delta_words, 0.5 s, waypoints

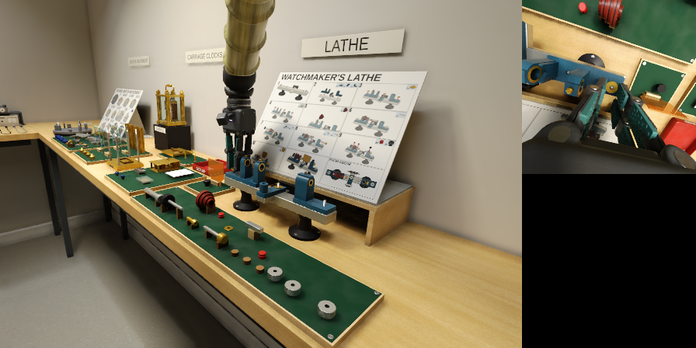R -56 208 795, 0 100 0, -69 0 73, 19. Base. Camera 305, 1 29 96, 100 -3 0

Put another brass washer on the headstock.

R down 11 tipaway 0 close 4
